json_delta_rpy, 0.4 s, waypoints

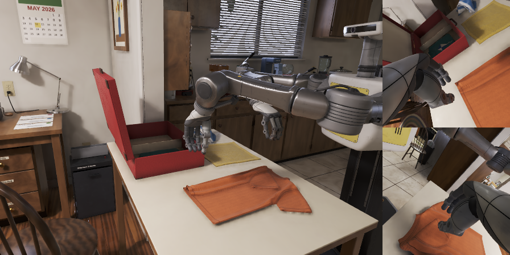R 429 5 181, -7 19 -98, -34 92 20, 29, tips 15 28 134, 25 73 135, 6 73 135, -11 73 131. L 758 153 196, -5 17 -98, -34 92 17, 28, tips 15 -28 134, 25 -73 135, 7 -73 135, -11 -73 132. Base. Camera 908 941 522, -14 -94 -30, -99 14 3

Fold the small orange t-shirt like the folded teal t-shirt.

{"right": {"position": {"x": 16.5, "y": 88.8, "z": 52.8}, "rotation": {"roll": -10.9, "pitch": -4.0, "yaw": 0.5}, "thumb": {"thumb_x": -0.3, "thumb_y": 0.2, "thumb_z": 0.0}, "index": {"index_x": 0.1, "index_y": 0.5, "index_z": 0.1}, "middle": {"middle_x": 0.0, "middle_y": -0.2, "middle_z": -0.1}, "ring": {"ring_x": 0.0, "ring_y": 0.2, "ring_z": 0.0}}, "left": {"position": {"x": -47.7, "y": 113.2, "z": 38.6}, "rotation": {"roll": -9.5, "pitch": -3.2, "yaw": 0.2}, "grip": 0.28, "thumb": {"thumb_x": -0.3, "thumb_y": -0.1, "thumb_z": 0.0}, "middle": {"middle_x": -0.7, "middle_y": -0.2, "middle_z": 0.0}, "ring": {"ring_x": 0.0, "ring_y": -0.2, "ring_z": 0.1}}}
